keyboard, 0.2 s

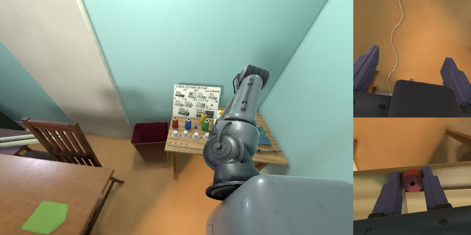R 248 784 438, 0 100 0, -100 0 4, 32. L -302 790 -54, 0 100 0, 7 0 100, 94. Base. Head -86 44. Camera 799, 0 69 72, 100 0 0

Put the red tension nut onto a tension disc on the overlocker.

R> x32
